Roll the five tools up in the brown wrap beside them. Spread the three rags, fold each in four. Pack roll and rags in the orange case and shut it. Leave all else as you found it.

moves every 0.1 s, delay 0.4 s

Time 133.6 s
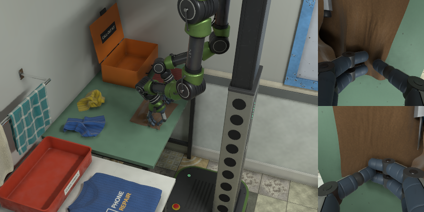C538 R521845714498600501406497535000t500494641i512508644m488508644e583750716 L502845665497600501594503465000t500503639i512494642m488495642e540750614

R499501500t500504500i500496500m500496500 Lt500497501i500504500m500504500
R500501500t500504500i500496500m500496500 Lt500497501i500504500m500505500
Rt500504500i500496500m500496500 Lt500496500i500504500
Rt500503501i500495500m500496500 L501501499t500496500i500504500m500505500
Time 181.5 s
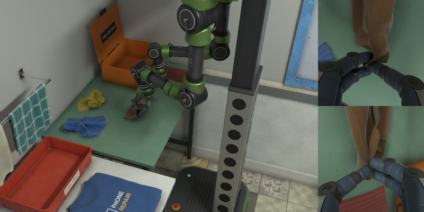C538 R496825722466593513413463532000t500493643i512507644m488509645e586760716 L479825674466593513587537468000t500504641i512493644m488495643e543760611

R515504495501500502500 L514504495
R511503496501500502500 L511503496501500502500
R507502498
L504501499
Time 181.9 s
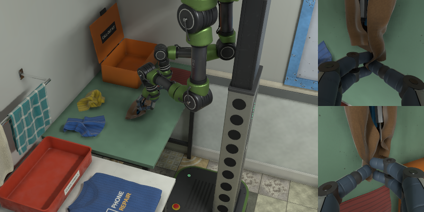C538 R503826720461591514415458532000t500493643i512507644m488509645e596759716 L486826672461591514585541469000t500504641i512493644m488495643e549759604

hold
hold
hold
R499499500 L498498501
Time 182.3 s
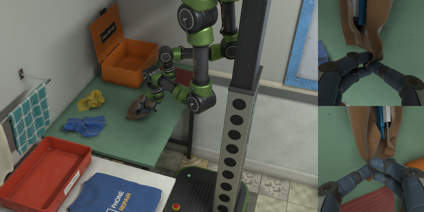C538 R506827719459590515416456531000t500493643i512507644m488508645e600758716 L489827671459590515585544469000t500504641i512493644m488495643e551759601

R495498502500500499500 L494497502
R490496504 L489496504499500499500
R486495506499500498500 L486496505499500498500
R484494506499500498500 L484496506499500498500
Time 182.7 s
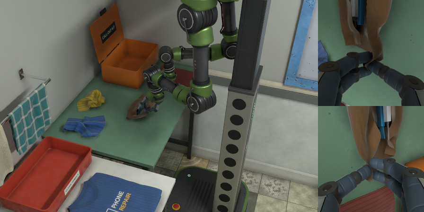C538 R506827719459590515416456531000t500493643i512507644m488508645e600758716 L489827671459590515585544469000t500504641i512493644m488495643e551759601

R484495506499500497500 L483495506499500498500
R484495506 L483495506499500498500
R484496506499500498500 L484495505499500497500
R484497506499500497500 L484496506
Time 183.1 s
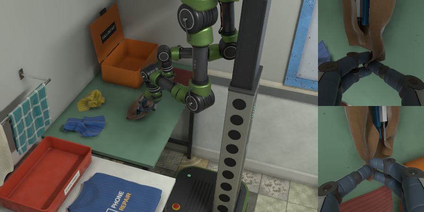C538 R503826720460590515415457531000t500493643i512507644m488508645e596759716 L486826672460590515585543469000t500504641i512493644m488495643e549760604

R483498506499500497500 L484498505499500497500
R483499506499500497500 L483499506499500497500
R484499506499500497500 L483499506499500497500
R484499506499500497500 L483500506499500497500
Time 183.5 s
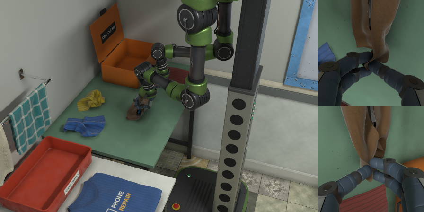C538 R497825722463592514414460532000t500493643i512507644m488508645e589760716 L480825674463592514586540468000t500504641i512493644m488495643e544760610

R484499506499500497500 L483500506499500497500
R484500506499500497500 L483500506499500497500
R483501506499500497500 L484500506499500497500
R483501506499500497500 L483501506499500497500
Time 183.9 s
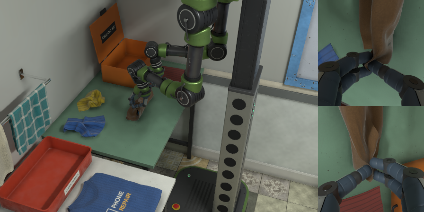C538 R490824725467594512412465533000t500493643i512507644m488508645e578760716 L473824677467594512588535468000t500504641i512493644m488495643e537760616

R483502506499500497500 L483502506499500497500
R483502505499500497500 L483502506499500497500
R483503505499500497500 L484503505499500497500
R484503506499500497500i500486494 L484503505499500497500
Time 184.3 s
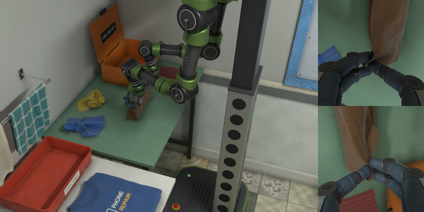C538 R484825727470595511411469533000t500493643i512507644m488508645e570760717 L467825679471595511589531467000t500504641i512493644m488495643e531759622

R485503506 L484503505499500497500
R487502505500500498500 L487502505499500498500
R490501503500500498500 L490502504499500499500
R494500502
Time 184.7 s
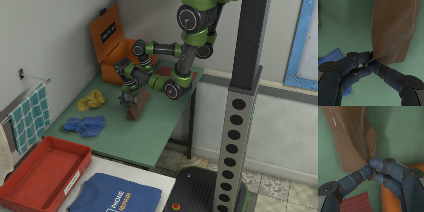C538 R479826729474596509410472533000t500495642i512506644m488506644e563759718 L461826681474596510590528467000t500504641i512493644m488495643e526758626

L498500500
L500499500500500500500
hold
hold
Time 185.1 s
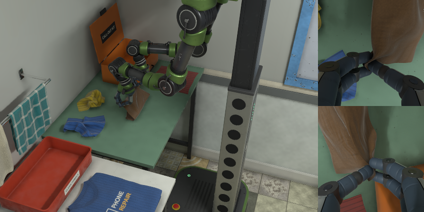C538 R474827731477597509409475534000t500495642i512506644m488506644e555757720 L456827683477597508591525467000t500504641i512493644m488495643e519756631

hold
R500501500499500500500 L500501500500500499500
R498503500499500499500 L499503500
R497506501499500498500 L497505501499500498500
